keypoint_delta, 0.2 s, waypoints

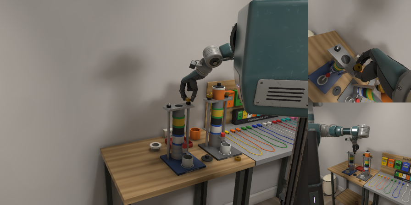R 157 294 1039, 0 100 -1, -67 1 74, 22, tips 15 28 124, 23 65 125, 6 66 124, -10 40 64, -21 39 58. Base. Camera 595, 0 29 96, 100 1 0

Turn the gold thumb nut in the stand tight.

R500500501478501505521500495t502515496i499493498m499493497r500500497l501501497 B500500500
